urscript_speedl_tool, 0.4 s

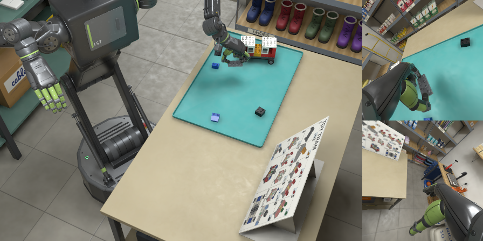R -425 1060 954, 0 100 0, 58 0 -82, 96, tips 15 -12 123, 21 106 124, 4 106 125, -13 107 122, -28 104 102. L 199 1408 1435, -1 100 0, -100 -1 1, 30, tips 16 -16 108, 16 -78 109, 6 -45 63, -10 -43 56, -22 -42 51. Base. Camera 2323, -2 78 62, 100 3 0

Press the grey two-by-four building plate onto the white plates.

speedl(in_tool([0.000, -0.001, 0.000, 0.00, 0.00, 0.00]), a=5) # right
rq_move(0) # right
set_thumb([0.000, 0.000, 0.000]) # right
set_index([0.000, 0.000, 0.000]) # right
set_middle([0.000, 0.000, 0.000]) # right
set_ring([0.000, 0.000, 0.000]) # right
set_little([0.000, 0.000, 0.000]) # right
speedl(in_tool([-0.168, -0.144, -0.048, 0.00, 0.00, 0.13]), a=5) # left
rq_move(216) # left
set_thumb([0.000, 0.000, 0.000]) # left
set_index([0.000, 0.000, 0.000]) # left
set_middle([0.000, 0.000, 0.000]) # left
set_ring([0.000, 0.000, 0.000]) # left
set_little([0.000, 0.000, 0.000]) # left
set_base([0.000, 0.000, 0.000])
